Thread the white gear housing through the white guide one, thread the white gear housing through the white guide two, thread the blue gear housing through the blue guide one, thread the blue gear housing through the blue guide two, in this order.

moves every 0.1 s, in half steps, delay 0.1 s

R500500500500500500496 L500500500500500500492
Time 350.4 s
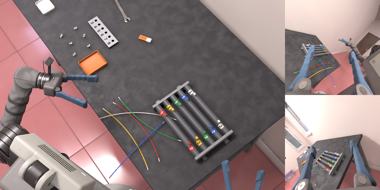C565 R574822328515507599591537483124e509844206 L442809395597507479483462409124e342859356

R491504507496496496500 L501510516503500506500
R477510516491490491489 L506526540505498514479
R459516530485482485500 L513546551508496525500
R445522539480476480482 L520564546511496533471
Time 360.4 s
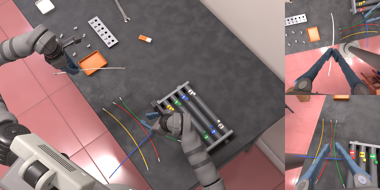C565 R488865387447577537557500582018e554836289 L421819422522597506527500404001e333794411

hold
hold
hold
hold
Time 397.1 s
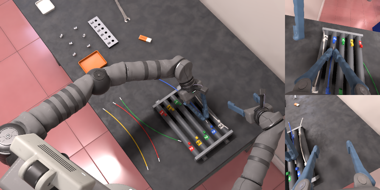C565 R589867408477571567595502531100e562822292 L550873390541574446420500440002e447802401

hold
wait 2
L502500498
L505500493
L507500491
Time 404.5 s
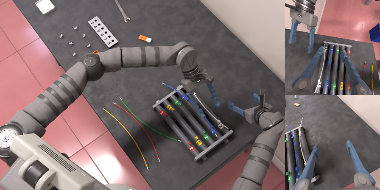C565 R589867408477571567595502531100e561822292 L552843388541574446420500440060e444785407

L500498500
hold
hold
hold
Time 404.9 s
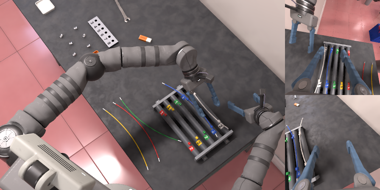C565 R589867408477571567595502531100e561822292 L552842388541574446420500440060e444785407

hold
hold
hold
hold
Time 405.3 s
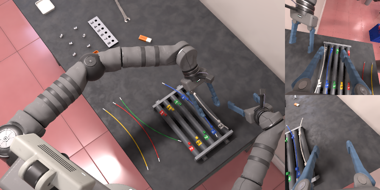C565 R589867408477571567595502531100e561822292 L552842388541574446420500440060e444785407

done
